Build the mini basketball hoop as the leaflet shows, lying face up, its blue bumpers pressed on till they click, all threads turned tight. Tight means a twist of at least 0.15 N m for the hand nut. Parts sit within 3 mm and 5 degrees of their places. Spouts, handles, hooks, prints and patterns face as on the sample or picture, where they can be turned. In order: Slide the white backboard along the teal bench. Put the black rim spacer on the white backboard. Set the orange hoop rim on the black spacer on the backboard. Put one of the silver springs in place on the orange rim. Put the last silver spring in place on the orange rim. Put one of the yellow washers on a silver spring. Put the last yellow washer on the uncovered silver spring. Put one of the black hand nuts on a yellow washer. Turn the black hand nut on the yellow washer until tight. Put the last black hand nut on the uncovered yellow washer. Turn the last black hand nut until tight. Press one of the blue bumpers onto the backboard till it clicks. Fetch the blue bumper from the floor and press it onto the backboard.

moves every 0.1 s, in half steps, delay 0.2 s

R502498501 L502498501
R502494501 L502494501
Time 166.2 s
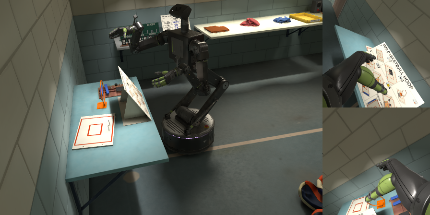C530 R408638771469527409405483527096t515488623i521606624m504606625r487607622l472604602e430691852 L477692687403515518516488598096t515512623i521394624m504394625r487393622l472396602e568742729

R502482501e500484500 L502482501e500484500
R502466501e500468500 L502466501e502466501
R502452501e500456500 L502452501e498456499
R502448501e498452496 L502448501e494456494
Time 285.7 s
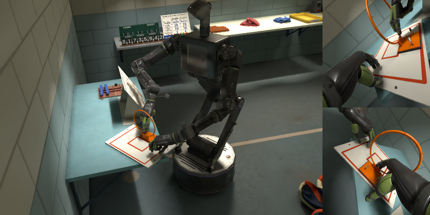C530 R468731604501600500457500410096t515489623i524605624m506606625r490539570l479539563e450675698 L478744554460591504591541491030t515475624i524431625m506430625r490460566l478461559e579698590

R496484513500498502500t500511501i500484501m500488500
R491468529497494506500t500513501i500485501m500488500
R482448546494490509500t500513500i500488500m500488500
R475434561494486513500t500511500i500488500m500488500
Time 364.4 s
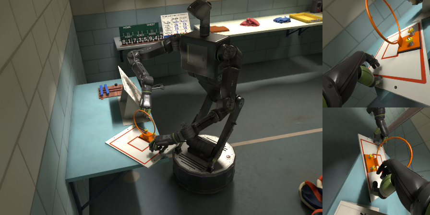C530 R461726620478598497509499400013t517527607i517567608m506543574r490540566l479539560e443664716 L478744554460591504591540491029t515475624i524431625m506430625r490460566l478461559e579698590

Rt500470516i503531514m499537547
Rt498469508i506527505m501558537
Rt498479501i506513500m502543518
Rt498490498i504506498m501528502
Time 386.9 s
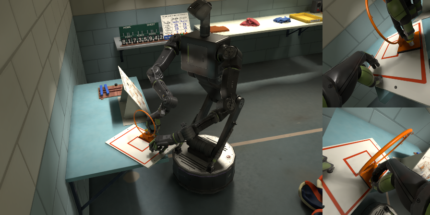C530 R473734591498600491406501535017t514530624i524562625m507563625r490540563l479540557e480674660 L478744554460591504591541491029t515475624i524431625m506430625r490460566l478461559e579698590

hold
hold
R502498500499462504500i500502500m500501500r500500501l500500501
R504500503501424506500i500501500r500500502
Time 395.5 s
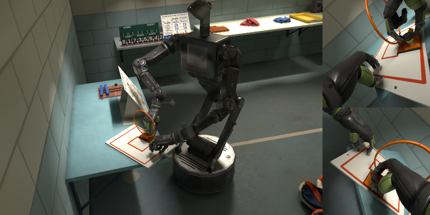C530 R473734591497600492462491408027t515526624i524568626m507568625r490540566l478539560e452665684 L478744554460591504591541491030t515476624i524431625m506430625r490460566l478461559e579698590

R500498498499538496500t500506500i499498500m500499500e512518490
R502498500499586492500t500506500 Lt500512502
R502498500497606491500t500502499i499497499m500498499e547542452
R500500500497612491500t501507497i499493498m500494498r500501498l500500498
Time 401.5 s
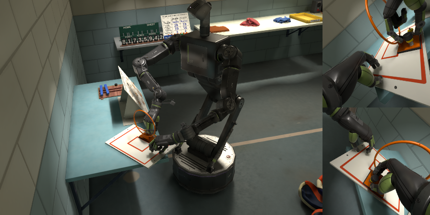C530 R473735591497600492454491412030t515524625i524569626m506569625r491540565l479539559e454666681 L478744554460591504591540491030t515475624i524431625m506430625r490460566l478461559e579698590

R500500500499538496500t500505500i499499500m500499500e513518486 Lt499512502
R502500500497584491500t500505500m500501500
R502500500498606489500t501504499i500496499m500498499e547544452
R500498500498612489500t501509497i499492498m500493498r500500498l501500498
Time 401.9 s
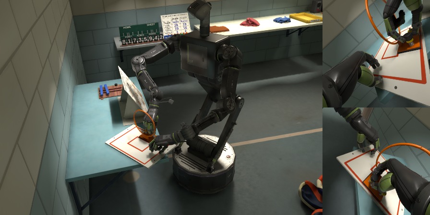C530 R473734591498600491446491417019t515531625i524565626m506565626r490540566l478539559e454666682 L478744554460591504591540491029t515475624i524431625m506430625r490460566l478461559e579698590

R500498500497612491500t502515495i499489497m500490497r500500497e569532433 Lt499513501
R502498500497612491500t502516494l501501497
R500498500498612489500t502517494i498490497m499492497r500500497
R498496498500604490500t502513496i498493498m499494498e587508436
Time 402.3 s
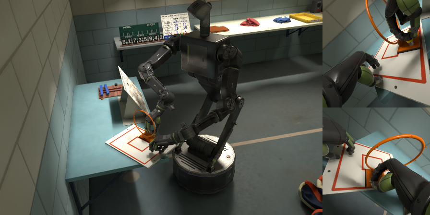C530 R473735591498600490401497484016t515532624i524563626m507563625r490540563l479539557e468674669 L478744554460591504591541491029t515475624i524431625m506430625r490460566l478461559e579698590

R498496500501568494500t501505499i499498499m500498499r500500501l500499500
R500496500500530498500t500499500i500502500m501502500l500499501
R500498502t500497500i501504500m501504500 Lt498514501
Rt500495500i500505500m500505500l500500501
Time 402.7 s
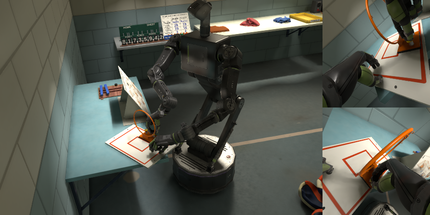C530 R473735591498600492406502535018t514531625i524563625m506563625r490540563l479539557e481675660 L478744554460591504591541491029t515475624i524431625m506430625r490460566l478461559e579698590

Rt501494500i500505500m500506500r500500501l500500502
Rt501496500m500503500r500500502
R500498500500492502500i500501500
R500498502499456504500
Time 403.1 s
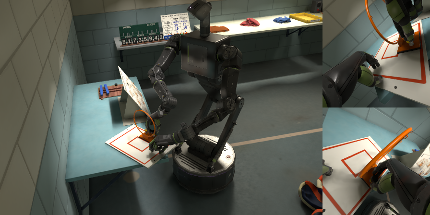C530 R473735591499600491407502536030t515525625i524569625m507569625r490540565l478539558e481675660 L478744554460591504591541491029t515475624i524431625m506430625r490460566l478461559e579698590

R499498504501414508500e426494552
R499500506502394511500l501500501
R499500504502390511500e419474565
R500500502503392509500t500501500
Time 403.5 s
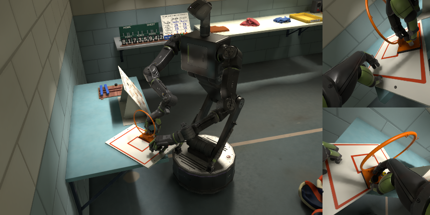C530 R473734591497600491401496483030t515524624i524569625m507569625r490540566l478539559e468673669 L478744554460591504591541491029t515475624i524431625m506430625r490460566l478461559e579698590

R500496502503390509500e434464563
R500498502503390509500
R498498500501398508500t500505500i500495500m500496501e458458543
R498498498499432506500t500505500
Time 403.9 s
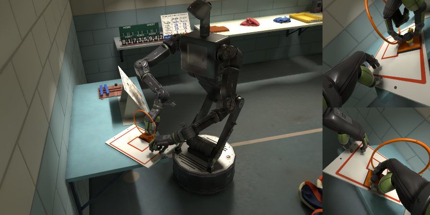C530 R473734591497600492437492423029t515525624i524569625m507569625r490540566l479539560e457668679 L478744554460591504591541491030t515475624i524431625m506430625r490460566l478461559e579698590

R498496498498478502500t500505500i500494500m500495500 Lt500513501
R500498500499536496500t500505500i499499500m500494500e510516492
R500498500500584490500m500494500
R502498500498608489500t500501499i499497499m500499499e547544452 Lt500513502
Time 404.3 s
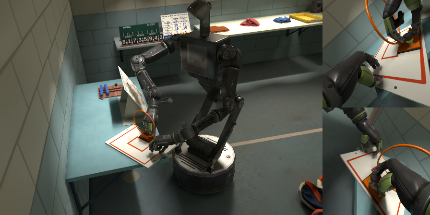C530 R472734591497600491469490406020t515530625i524565626m507565626r490540566l479539560e451662685 L478744554460591504591540491030t515476624i524431625m506430625r490460566l478461559e579698590

R502498500497612491500t501507498i499493499m499497498r500500499l500500499
R502498498497612491500t502514496i499490498m499495497r500500497l500500497e571534431 Lt500512502
R502500500498612489500t503518494i499490497m499493497l501500497
R500498498498612489500r500500497
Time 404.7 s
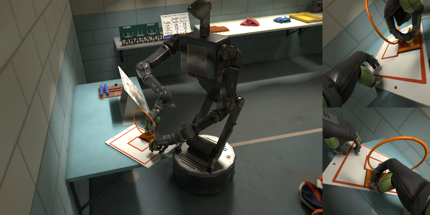C530 R473734591498600491411494454018t514531624i524564626m506563625r490540565l479539559e460671676 L478744554460591504591541491030t515475624i524431625m506430625r490460566l478461559e579698590

R498498498497606491500t503514496i499493498m500495498l501500499e587506434
R498498498499572496500t502504499i499498500m500499500r500500501l499500500
R498496500500524498500t501499500i500502500m500502500l499500501
R500498502502464502500t502497500i500504500m500504500
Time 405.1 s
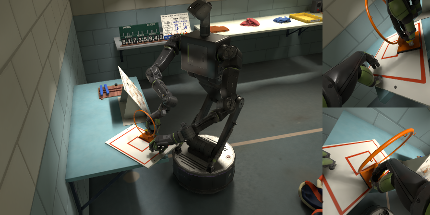C530 R473735591498600491404501528016t512531624i524562625m506561624r490540562l479539556e477675663 L478744554460591504591541491029t515475624i524431625m506430625r490460566l478461559e579698590

R499498504501416508500t501495500i500506500m500506500
R499498504502396511500t502494500i500506500m500506500r500500501l501500501e418486563
R501498504502392511500t502496500i500503500m501503501r500500502l501500502
R502498502503390509500t502499500e426468564 Lt500513501
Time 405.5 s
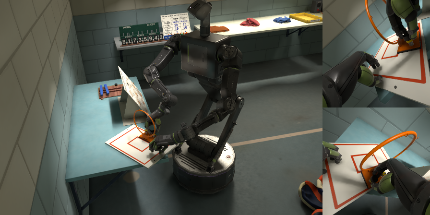C530 R473734591497600491401496484027t513526624i524568626m506567625r490540564l478539558e468674669 L478744554460591504591541491029t515475624i524431625m506430625r490460566l478461559e579698590

R500500502503390509500
R498498500503390509500e445458555
R498498500501398508500t500505500i500494500m500494500
R498496500499432506500
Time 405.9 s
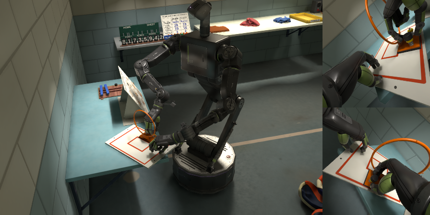C530 R473735591497600492445491417029t515525624i524569626m507568626r490540566l479539559e454667682 L478744554460591504591540491029t515475624i524431625m506430625r490460566l478461559e579698590

R498498500500478502500i500494500m500494500
R500498498499538496500t500504500i499499499m500499499e510512490
R502500500498586489500
R502498500498606489500t500504500e547544453
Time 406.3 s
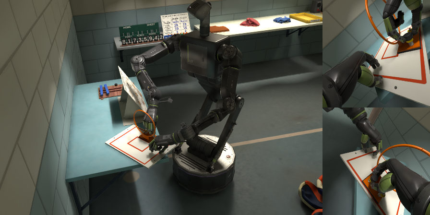C530 R472734591497600491462491408020t515530624i524565626m507563626r490540566l479539559e452664684 L478744554460591504591541491030t515476624i524431625m506430625r490460566l478461559e579698590

R502498500498612489500t501503499i500496499m499496499
R502498498497612491500t502509497i499492499m499492498r500501498l500501498e571534431
R500500500497612491500t502515495i499490498m499491497r500500497l501500497
R500498500498614489500t502516495l501500497e586518430
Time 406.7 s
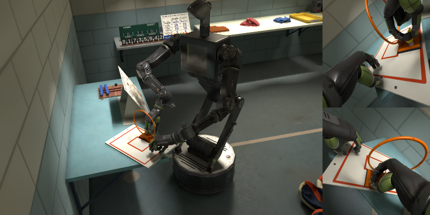C530 R473734591498600491407495463018t514531624i524564625m506562625r490540565l479539559e464673673 L478744554460591504591541491030t515475624i524431625m506430625r490460566l478461559e579698590

R498498498498606489500t502512496i499494498m500495498r500500498l500500499
R498498498499570494500t501504499i500499500m500499500r500500501l500500501
R500498500500524498500t501499500i500503500m500502500e522490480 Lt500512502
R500498502501464504500t501497500i500505500m500504500
